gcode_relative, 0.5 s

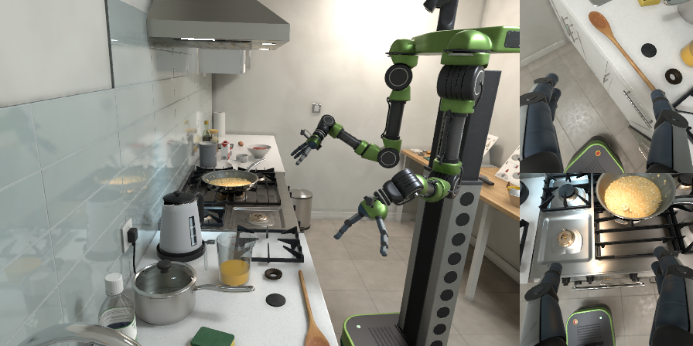R 507 -301 239, 67 -6 -74, -9 -100 0, 126, tips 0 -75 146, 12 74 147, -12 74 147. L 471 463 172, 46 45 -76, 70 -71 1, 126, tips 0 75 145, 12 -74 147, -12 -74 147. Base. Camera 910 1422 685, -12 -95 -29, -99 12 3

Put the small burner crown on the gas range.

T1 G91 G1 X5.6 Y-2.4 Z-3.1 A0.1 B0.1 C0.0 S126.1
T2 G91 G1 X5.2 Y-2.3 Z-1.3 A0.1 B0.2 C0.0 S126.1
M100 (base) 108.3 -51.1 -3.4
